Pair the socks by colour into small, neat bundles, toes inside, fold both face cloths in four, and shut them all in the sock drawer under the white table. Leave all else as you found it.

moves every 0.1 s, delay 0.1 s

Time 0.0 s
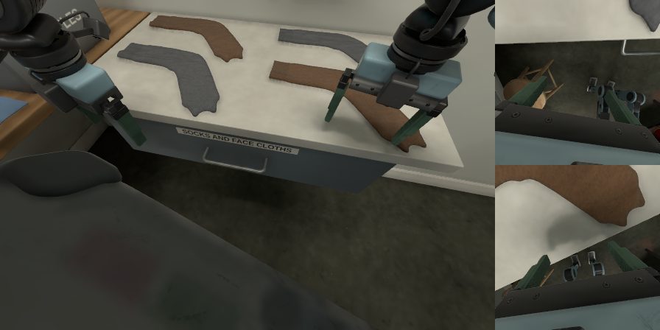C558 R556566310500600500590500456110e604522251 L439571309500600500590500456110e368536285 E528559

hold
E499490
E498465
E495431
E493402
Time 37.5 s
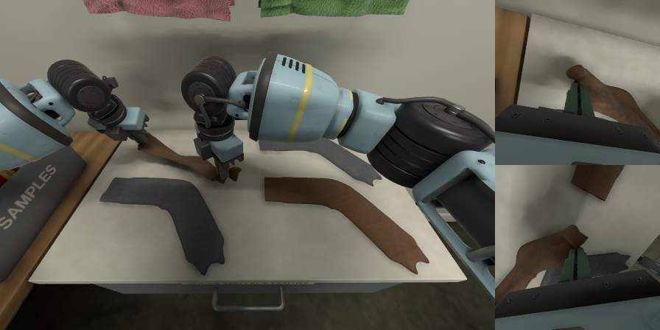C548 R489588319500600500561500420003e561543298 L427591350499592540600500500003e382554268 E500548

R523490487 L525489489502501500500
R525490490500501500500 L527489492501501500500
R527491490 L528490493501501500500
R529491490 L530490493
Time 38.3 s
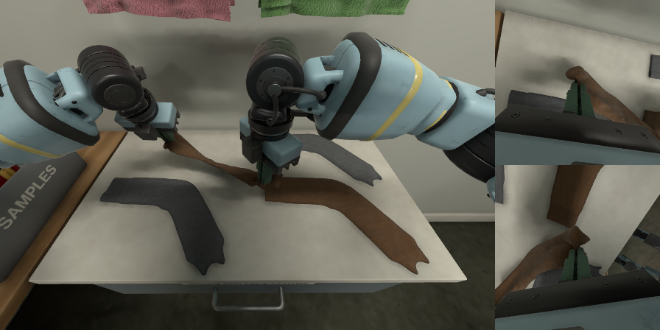C548 R514580310501600499559499419003e586538296 L452582343500590544600500498003e390552275 E500548

R535494494e533496488 L535493495
R535495495 L535494496501501500500
R535496495 L535495497
R534497495500501500500 L534496498501501500500
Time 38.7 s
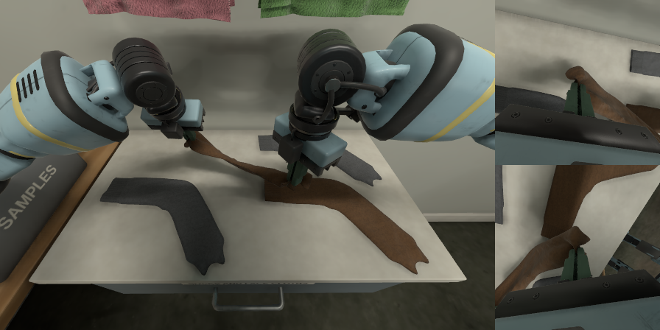C548 R529577308500600499558499419003e600536292 L468579341501589545600500497003e399551282 E500548

R534498496 L534498498
R533499498 L534499498501500500500
R532500498 L534499498
R532500498 L533500499
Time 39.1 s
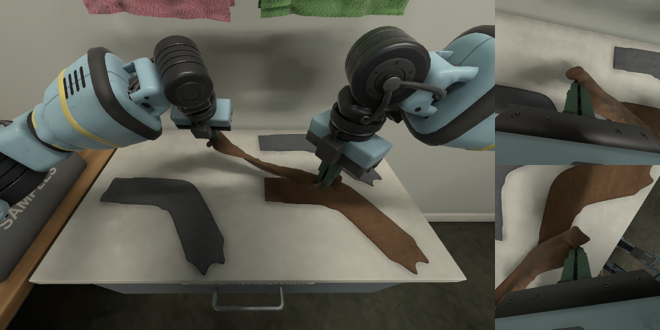C548 R543576307500600500558500418003e613537285 L483578341501589546600500497003e411550288 E500548

R533500498500501499500 L533500499500501500500e527496508
R534500498 L533500499e527495507
R533500498 L533500499e529497506
R533500498 L533501499e530498505
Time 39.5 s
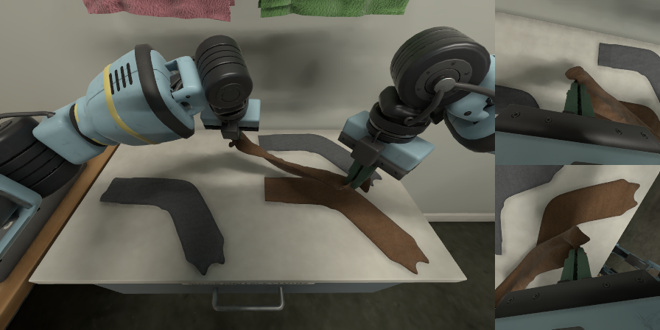C548 R558576306500600500557499418003e624538276 L497578341501589546600501496003e423549292 E500548

R533501498 L534500499e529497503
R533501499 L534500499
R533501499500501500500 L533501499500501500500
R534502499 L533502499
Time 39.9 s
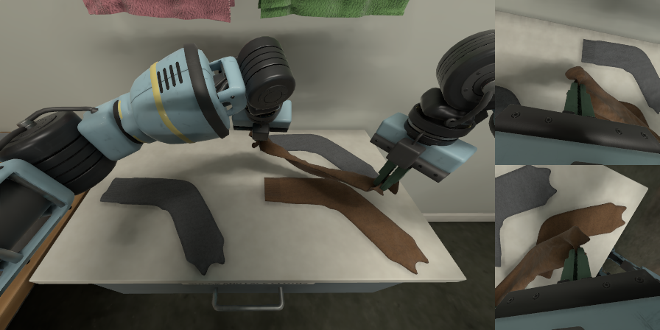C548 R572577306500600499557499418003e633539267 L512578341501589546600501496003e437548295 E500548

R535501499 L534501500
R534502499 L534501500
R533502500 L533501499
R530502500e510499480 L530501499
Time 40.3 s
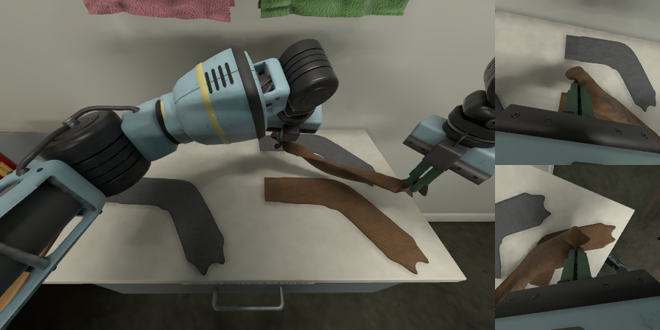C548 R587578306500600499557499418003e641540256 L526579341502589546600501495003e451547294 E500548

R526502500500501499500e508497483 L525501500e524494495
R518501500 L518500500500501499500
R512501500 L512500500
R506501500 L506501500
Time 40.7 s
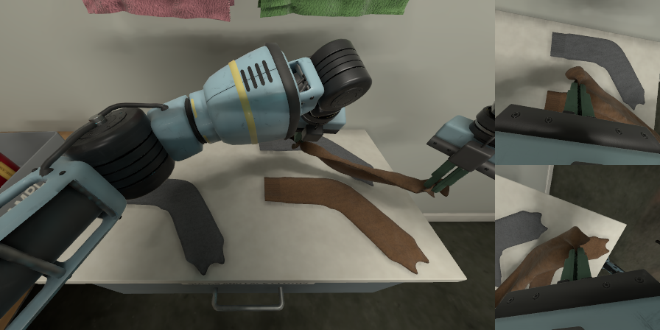C548 R597578306501600499556499417003e644539249 L536578341502589546600500495003e462545292 E500548

hold
hold
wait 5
R500502499 L499502500
R499505498 L498505499
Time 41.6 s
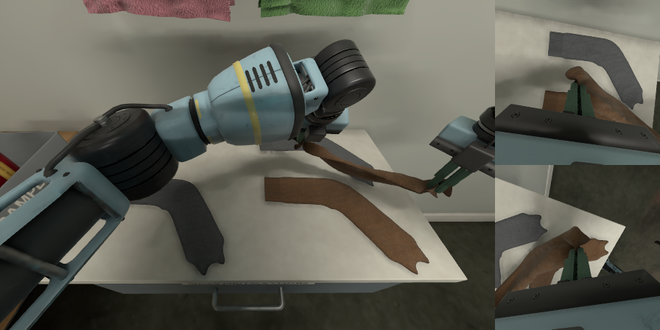C548 R598578306501600499556499417003e645540248 L537579341503589546600500494003e464545292 E500548

R498508497500500501500 L498508497499500501500
R497510495 L497509495498500501500
R496511493 L496510493498500500500
R495512491 L494511492498500500500
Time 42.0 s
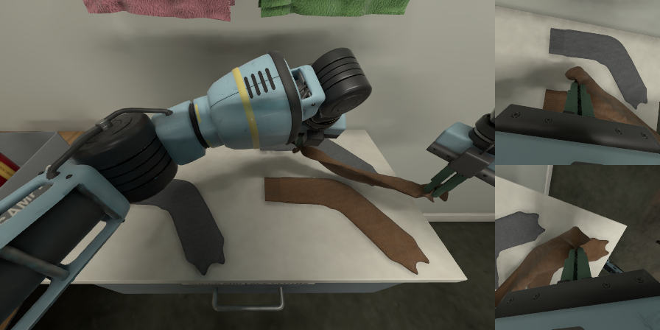C548 R597581305500600500556500417003e645540247 L536582340502589545600500494003e463546292 E500548

R493511490 L493512490497500501500
R493510488 L492511488496500501500
R493510488 L493509488495500500500
R493510488 L493509488495500500500
